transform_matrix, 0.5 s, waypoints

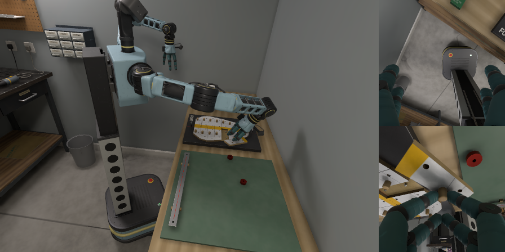R 458 -391 109, -35 40 -85, -75 -66 0, 9, tips 19 -11 131, 19 14 131, -19 6 131, -19 -7 131. L 343 227 293, 0 0 -100, 0 -100 0, 112, tips 19 66 131, 19 -66 131, -19 -66 131, -19 66 131. Base. Camera -98 -1049 678, 36 76 -54, 91 -40 5
right matrix: 0.560 -0.750 -0.352 0.458 -0.636 -0.661 0.398 -0.391 -0.531 0.001 -0.847 0.109; gripper: 0.009; thumb: 0.019 -0.011 0.131; index: 0.019 0.014 0.131; middle: -0.019 0.006 0.131; ring: -0.019 -0.007 0.131
left matrix: 1.000 0.001 -0.001 0.343 0.001 -1.000 0.001 0.227 -0.001 -0.001 -1.000 0.293; gripper: 0.112; thumb: 0.019 0.066 0.131; index: 0.019 -0.066 0.131; middle: -0.019 -0.066 0.131; ring: -0.019 0.066 0.131
base: 0.000 0.000 0.000

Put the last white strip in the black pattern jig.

right matrix: 0.844 0.073 -0.531 0.474 0.061 -0.997 -0.041 -0.298 -0.533 0.002 -0.846 0.107; gripper: 0.000; thumb: 0.019 -0.008 0.129; index: 0.019 0.007 0.128; middle: -0.019 0.002 0.129; ring: -0.019 -0.003 0.129
left matrix: 1.000 0.001 -0.001 0.343 0.001 -1.000 0.000 0.228 -0.001 0.000 -1.000 0.293
